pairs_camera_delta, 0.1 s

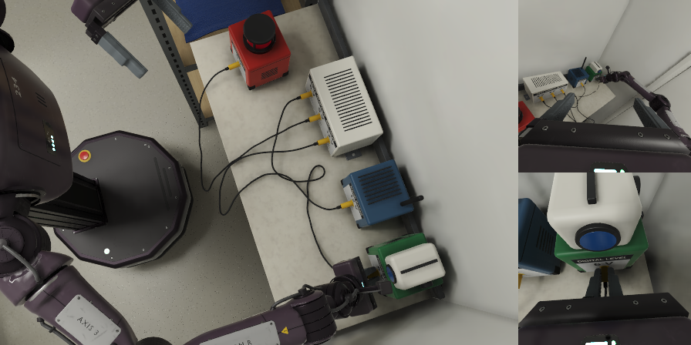R 257 235 1005, 59 -5 81, 31 93 -17, 12. L -147 -193 668, 68 66 30, -46 71 -53, 110. Camera 1082, 0 -18 -98

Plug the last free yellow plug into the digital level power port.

R: position x=-1 y=+0 z=-1 rotation rx=+0.0 ry=-0.1 rz=+0.0 grip=+15 | L: position x=+0 y=+0 z=+0 rotation rx=-0.1 ry=+0.1 rz=+0.0
